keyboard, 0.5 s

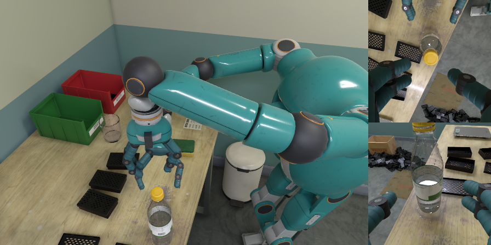R -76 634 510, 1 40 -92, -100 -1 -2, 84, tips 0 -51 145, 12 50 147, -12 50 147. L -74 482 431, 0 100 0, 100 0 7, 46, tips 0 32 146, 12 -31 146, -12 -31 146. Camera 778, -1 63 78, 100 1 0

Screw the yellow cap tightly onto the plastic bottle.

R> r5 w9 L> a1 r9 w1
